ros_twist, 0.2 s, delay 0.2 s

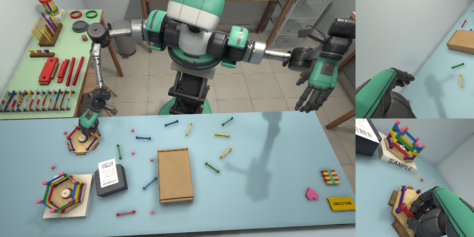R 617 -388 39, 19 -13 -97, 93 -30 22, 5, tips 18 42 122, 22 65 125, 4 58 124, -13 56 120, -28 69 110. L 359 458 400, 1 0 -100, -100 0 -1, 96, tips 15 12 123, 21 -106 124, 4 -106 125, -13 -107 122, -28 -104 102. Base. Camera 860 153 912, -46 -14 -88, -31 95 1

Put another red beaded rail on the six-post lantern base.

right_twist: {linear: {x: 0.010, y: -0.007, z: 0.184}, angular: {x: 0.01, y: 0.02, z: 0.04}}
right_gripper: {position: 0.011}
right_thumb: {thumb_x: -0.007, thumb_y: -0.029, thumb_z: 0.008}
right_index: {index_x: 0.000, index_y: -0.005, index_z: -0.001}
right_middle: {middle_x: 0.000, middle_y: 0.011, middle_z: 0.002}
right_ring: {ring_x: 0.000, ring_y: 0.026, ring_z: 0.003}
right_little: {little_x: 0.000, little_y: 0.000, little_z: 0.000}
left_twist: {linear: {x: 0.000, y: 0.000, z: 0.000}, angular: {x: 0.00, y: 0.00, z: 0.00}}
left_gripper: {position: 0.096}
left_thumb: {thumb_x: 0.000, thumb_y: 0.000, thumb_z: 0.000}
left_index: {index_x: 0.000, index_y: 0.000, index_z: 0.000}
left_middle: {middle_x: 0.000, middle_y: 0.000, middle_z: 0.000}
left_ring: {ring_x: 0.000, ring_y: 0.000, ring_z: 0.000}
left_little: {little_x: 0.000, little_y: 0.000, little_z: 0.000}
cmd_vel: {linear: {x: 0.000, y: 0.000}, angular: {z: 0.00}}
